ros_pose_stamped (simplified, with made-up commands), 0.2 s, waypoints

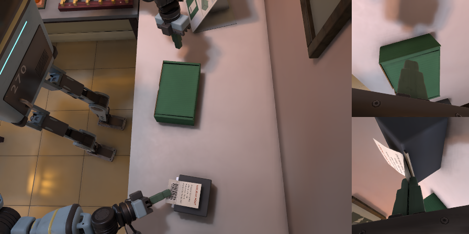R 622 -255 91, 69 63 -35, -41 -6 -91, 0. L 523 256 150, 19 -23 -95, 93 -27 25, 0. Base. Camera 736 -255 1005, -16 27 -95, 96 27 -9
right_pose: {position: {x: 0.6215, y: -0.2546, z: 0.0907}, orientation: {x: -0.707, y: 0.420, z: -0.166, w: 0.544}}
right_gripper: {position: 0.0001}
left_pose: {position: {x: 0.5231, y: 0.2559, z: 0.1496}, orientation: {x: 0.797, y: 0.584, z: 0.009, w: 0.152}}
left_gripper: {position: 0.0000}
base: {forward: 0.0000, left: 0.0000, turn_left: 0.000}

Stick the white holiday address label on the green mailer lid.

right_pose: {position: {x: 0.6279, y: -0.2542, z: 0.1116}, orientation: {x: -0.710, y: 0.421, z: -0.164, w: 0.540}}
right_gripper: {position: 0.0000}
left_pose: {position: {x: 0.5232, y: 0.2557, z: 0.1503}, orientation: {x: 0.797, y: 0.584, z: 0.009, w: 0.152}}
